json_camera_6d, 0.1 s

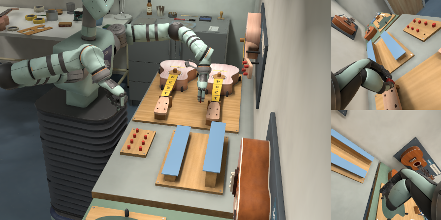R -164 -3 1326, -1 87 49, 84 28 -47, 0, tips 17 37 67, 15 39 104, 5 37 62. L 161 -53 1752, 0 82 57, 2 -57 82, 5, tips 13 -29 104, 20 -47 105, 5 -47 105. Base. Camera 934, 2 -87 -49
{"right": {"position": [-0.164, -0.003, 1.326], "rotation": [0.544, -0.407, 0.734, 0.839, 0.277, -0.468], "gripper": 0.000, "thumb": [0.017, 0.037, 0.067], "index": [0.015, 0.039, 0.104], "middle": [0.005, 0.037, 0.062]}, "left": {"position": [0.161, -0.053, 1.752], "rotation": [-1.000, -0.010, 0.019, 0.021, -0.575, 0.818], "gripper": 0.005, "thumb": [0.013, -0.029, 0.104], "index": [0.020, -0.047, 0.105], "middle": [0.005, -0.047, 0.105]}, "base": [0.000, 0.000, 0.000]}

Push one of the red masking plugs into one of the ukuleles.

{"right": {"position": [-0.164, -0.003, 1.326], "rotation": [0.544, -0.407, 0.734, 0.839, 0.277, -0.468], "gripper": 0.000, "thumb": [0.017, 0.037, 0.067], "index": [0.015, 0.040, 0.105], "middle": [0.005, 0.037, 0.062]}, "left": {"position": [0.198, -0.053, 1.771], "rotation": [-1.000, -0.002, 0.024, 0.021, -0.590, 0.807], "gripper": 0.000, "thumb": [0.014, -0.040, 0.100], "index": [0.019, -0.041, 0.103], "middle": [0.005, -0.041, 0.103]}, "base": [0.000, 0.000, 0.000]}
